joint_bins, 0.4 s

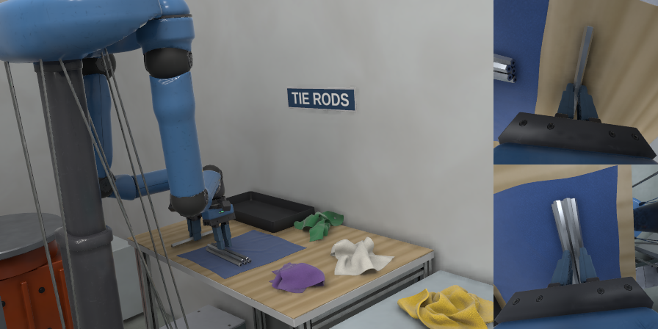R joints -46 1 92 -7 -100 -43, 330 6 905, 0 -18 -98, -100 3 0, 18. L joints -1 -13 102 0 -89 3, 350 214 881, 0 0 -100, -4 100 0, 12. Torso joints 845. Base. Camera -632 -1452 1544, 58 78 -22, 79 -61 -9

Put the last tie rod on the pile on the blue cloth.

140 104 173 132 115 114 57 120 126 165 128 93 104 1 128 128 128 128
